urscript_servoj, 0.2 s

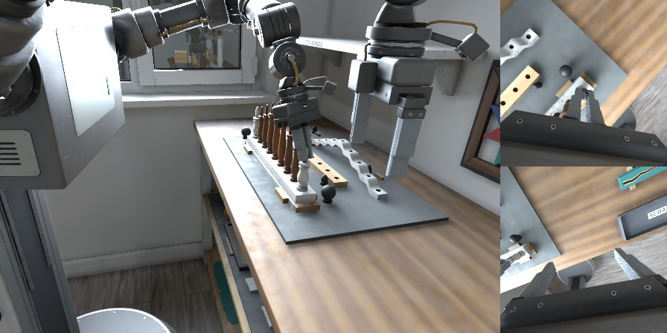R joints 130 21 -129 85 -71 39 148, 577 -247 1035, 0 0 -100, 0 -100 0, 110. L joints 110 14 -109 101 -56 4 129, 561 35 914, 22 -27 -94, -76 -65 0, 10. Torso joints 638. Base. Camera 372 -642 1187, 9 91 -41, 100 -8 3
servoj([2.2709, 0.3611, -2.2447, 1.4875, -1.2471, 0.6759, 2.5840]) # right
rq_move(0) # right
servoj([1.9144, 0.2530, -1.9089, 1.7556, -0.9781, 0.0665, 2.2478]) # left
rq_move(233) # left
set_torso([0.638])
set_base([0.000, 0.000, 0.0000])

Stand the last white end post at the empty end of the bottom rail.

servoj([1.9143, 0.2539, -1.9087, 1.7582, -0.9776, 0.0634, 2.2489]) # left
rq_move(200) # left
set_base([0.000, 0.000, 0.0002])
